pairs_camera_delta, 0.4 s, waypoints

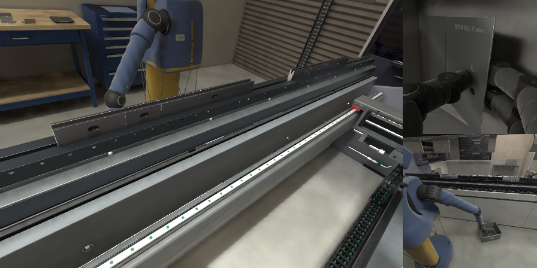R -653 528 1421, -40 92 3, 30 10 95, 0, tips 0 -8 174, 15 11 179, -15 10 179. Camera 1421, 14 -79 -60

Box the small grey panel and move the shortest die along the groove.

position x=+6 y=-3 z=+15 rotation rx=+6.2 ry=+2.8 rz=-2.2 grip=+1 thumb thumb_x=+0 thumb_y=-2 thumb_z=+0 index index_x=+0 index_y=+2 index_z=+0 middle middle_x=+0 middle_y=+2 middle_z=+0
